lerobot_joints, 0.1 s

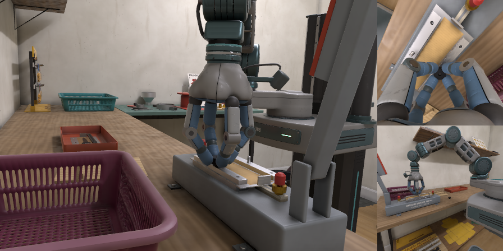R joints 28 -73 38 81 0 60 61, 534 243 97, 0 0 -100, 96 -28 0, 18, tips 0 -18 157, 18 0 157, 0 18 157, -19 0 156. Torso joints 532. Camera 871 663 230, -54 -83 -15, -84 54 3
{"j1.pos": 27.9, "j2.pos": -72.5, "j3.pos": 38.0, "j4.pos": 81.4, "j5.pos": 0.4, "j6.pos": 60.4, "j7.pos": 60.8, "grip.pos": 11, "thumb_x.pos": 0.0, "thumb_y.pos": -18.1, "thumb_z.pos": 156.7, "index_x.pos": 18.0, "index_y.pos": 0.0, "index_z.pos": 156.9, "middle_x.pos": 0.0, "middle_y.pos": 18.5, "middle_z.pos": 157.5, "ring_x.pos": -18.8, "ring_y.pos": 0.0, "ring_z.pos": 156.4, "t1.pos": 532.2}

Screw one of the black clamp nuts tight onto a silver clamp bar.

{"j1.pos": 27.1, "j2.pos": -71.7, "j3.pos": 37.5, "j4.pos": 82.1, "j5.pos": 0.4, "j6.pos": 60.2, "j7.pos": 74.4, "grip.pos": 1, "thumb_x.pos": 0.0, "thumb_y.pos": 3.3, "thumb_z.pos": 144.8, "index_x.pos": -11.5, "index_y.pos": 0.0, "index_z.pos": 137.4, "middle_x.pos": 0.0, "middle_y.pos": -14.0, "middle_z.pos": 136.0, "ring_x.pos": 12.1, "ring_y.pos": 0.0, "ring_z.pos": 137.0, "t1.pos": 532.3}
